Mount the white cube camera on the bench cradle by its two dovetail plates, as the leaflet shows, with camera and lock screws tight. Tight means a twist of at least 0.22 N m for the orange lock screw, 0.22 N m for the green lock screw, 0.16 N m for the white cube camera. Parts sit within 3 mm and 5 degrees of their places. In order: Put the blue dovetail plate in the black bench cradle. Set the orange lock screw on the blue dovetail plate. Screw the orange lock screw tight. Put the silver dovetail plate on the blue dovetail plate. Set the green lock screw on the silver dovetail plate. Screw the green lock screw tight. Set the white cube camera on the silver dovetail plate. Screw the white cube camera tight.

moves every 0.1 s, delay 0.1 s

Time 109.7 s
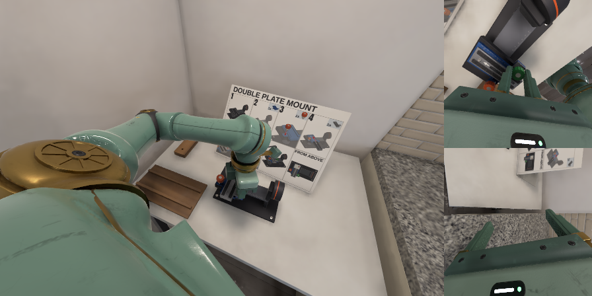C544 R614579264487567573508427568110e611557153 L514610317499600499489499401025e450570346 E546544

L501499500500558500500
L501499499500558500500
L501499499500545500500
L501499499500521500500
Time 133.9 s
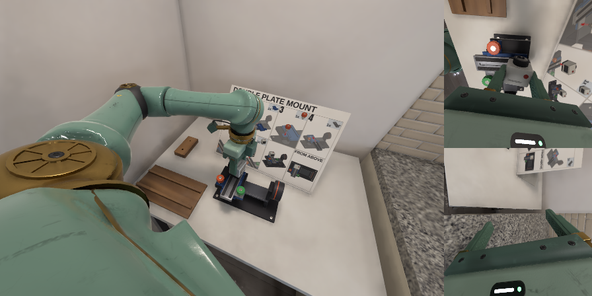C544 R614580264487567573508427568110e611557153 L514606337499600499556501583047e442553350 E546544

L499499500500547500500
L500499500500557500500
L500499500500559500500
L500499500500558500500
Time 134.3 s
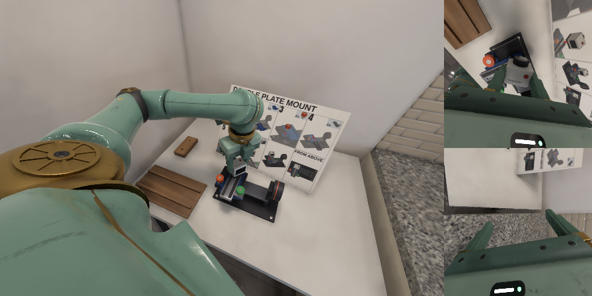C544 R614580264487567573508427568110e611557153 L513606337499600499593501537047e442556350 E546544

L500499500500558500500
L500499500500560500500
L500499500500559500500
L500499500500558500500e501512497
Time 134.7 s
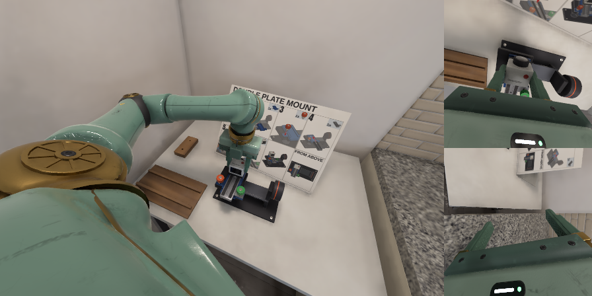C544 R614580264487567573508427568110e611557153 L513606337499600499587501450047e443559349 E546544

L500499500500559500500
L500499500499559500500
L500499500499558500500
L500499499500559500500e503514495
